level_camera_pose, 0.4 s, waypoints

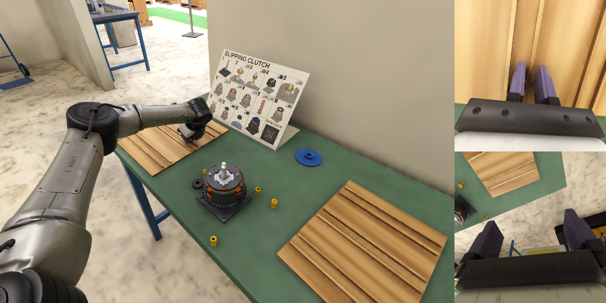R 320 177 109, 0 100 0, 52 0 -86, 94. L -156 538 712, -36 87 35, 69 0 72, 17. Base. Camera 569, 0 65 76, 100 0 0
R580544277500600500552500414094 L461635428464587535569500572017 B500500500

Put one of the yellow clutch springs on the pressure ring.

L461633428464587535569500572018
